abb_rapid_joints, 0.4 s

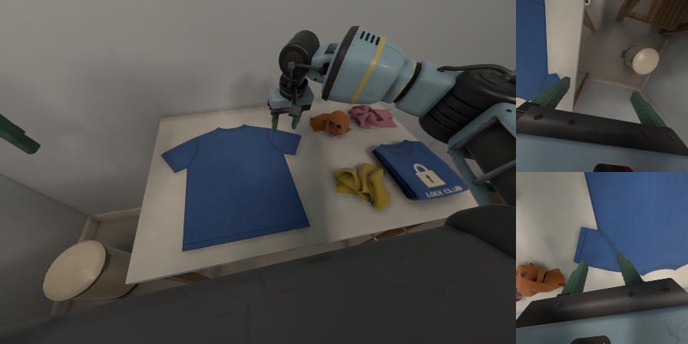R joints 117 32 -86 83 -97 89 -129, 605 -184 921, 11 0 -99, 0 100 0, 54. L joints 2 127 33 102 123 -84 30, 465 377 1077, 0 0 -100, 0 100 0, 110. Torso joints 388. Base. Head -11 54. Camera 192 -15 1281, 57 -12 -81, -20 -98 0
T_ROB_R: MoveAbsJ [116.8,32.0,-86.1,83.1,-96.8,89.0,-129.1], vmax, fine, tool0;
T_ROB_R: g_MoveTo 53.8;
T_ROB_L: MoveAbsJ [2.2,127.4,32.7,102.4,122.5,-84.0,29.5], vmax, fine, tool0;
T_ROB_L: g_MoveTo 110.0;
Set_torso [388.1];
Set_base [0.0,0.0,0.0];
Set_head [-11.5,54.3];

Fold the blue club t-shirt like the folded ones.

T_ROB_R: MoveAbsJ [113.7,32.8,-87.3,77.2,-99.9,84.1,-135.4], vmax, fine, tool0;
T_ROB_R: g_MoveTo 49.8;
Set_base [0.2,0.0,0.0];
